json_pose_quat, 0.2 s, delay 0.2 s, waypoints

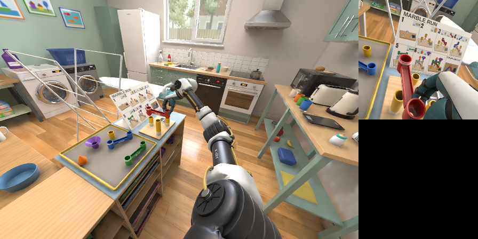R 486 -621 1028, 6 27 -96, 97 -23 0, 28, tips 15 24 124, 24 67 125, 6 67 125, -10 42 56, -22 42 51. Base. Head -57 31. Camera 75 -81 1419, 42 -72 -56, -84 -54 6
{"arm": {"position": [0.486, -0.621, 1.028], "rotation": [0.085, -0.776, -0.615, -0.109], "gripper": 0.028, "thumb": [0.015, 0.024, 0.124], "index": [0.024, 0.067, 0.125], "middle": [0.006, 0.067, 0.125], "ring": [-0.010, 0.042, 0.056], "little": [-0.022, 0.042, 0.051]}, "base": [0.000, 0.000, 0.000], "head": [-1.001, 0.549]}

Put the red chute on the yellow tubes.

{"arm": {"gripper": 0.014, "thumb": [0.016, 0.041, 0.120], "index": [0.022, 0.058, 0.123], "middle": [0.005, 0.058, 0.122]}, "base": [0.009, -0.080, 0.077], "head": [-0.992, 0.549]}
